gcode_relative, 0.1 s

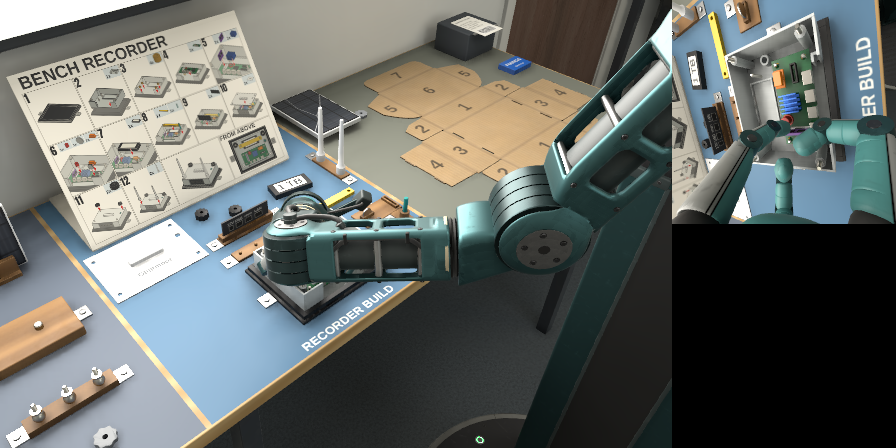R 212 -426 856, -34 -32 -88, 64 61 -47, 10, tips 0 0 153, 17 10 113, -17 10 113. Base. Camera 646 69 1486, -54 -54 -65, -71 70 1

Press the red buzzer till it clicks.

G91 G1 X-0.5 Y-0.1 Z-2.7 A-0.2 B0.2 C0.1 S10.2
